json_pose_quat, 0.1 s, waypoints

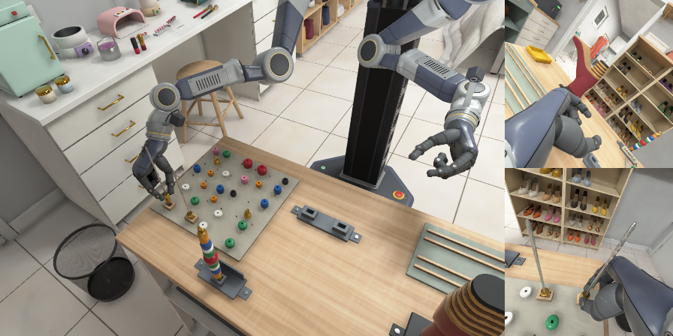R 714 -281 60, 10 36 -93, 96 -27 0, 4, tips 15 33 124, 16 58 126, 7 45 63, -10 42 56, -22 41 51. L 446 234 172, 78 -60 -18, -61 -79 0, 21, tips 15 -21 125, 15 -72 125, 6 -44 74, -10 -40 66, -22 -39 60. Base. Camera 992 237 652, -55 -45 -71, -55 83 -9
{"right": {"position": [0.714, -0.281, 0.060], "rotation": [0.116, -0.781, -0.594, -0.154], "gripper": 0.004, "thumb": [0.015, 0.033, 0.124], "index": [0.016, 0.058, 0.126], "middle": [0.007, 0.045, 0.063], "ring": [-0.010, 0.042, 0.056], "little": [-0.022, 0.041, 0.051]}, "left": {"position": [0.446, 0.234, 0.172], "rotation": [0.206, 0.727, -0.245, 0.607], "gripper": 0.021, "thumb": [0.015, -0.021, 0.125], "index": [0.015, -0.072, 0.125], "middle": [0.006, -0.044, 0.074], "ring": [-0.010, -0.040, 0.066], "little": [-0.022, -0.039, 0.060]}, "base": [0.000, 0.000, 0.000]}

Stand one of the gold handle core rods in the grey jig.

{"right": {"position": [0.672, -0.223, 0.092], "rotation": [0.115, -0.782, -0.594, -0.151], "gripper": 0.000, "thumb": [0.016, 0.043, 0.121], "index": [0.018, 0.046, 0.121], "middle": [0.007, 0.045, 0.062], "ring": [-0.010, 0.043, 0.055], "little": [-0.022, 0.042, 0.051]}, "left": {"position": [0.446, 0.235, 0.172], "rotation": [0.207, 0.727, -0.245, 0.607], "middle": [0.006, -0.044, 0.073], "little": [-0.021, -0.040, 0.059]}}
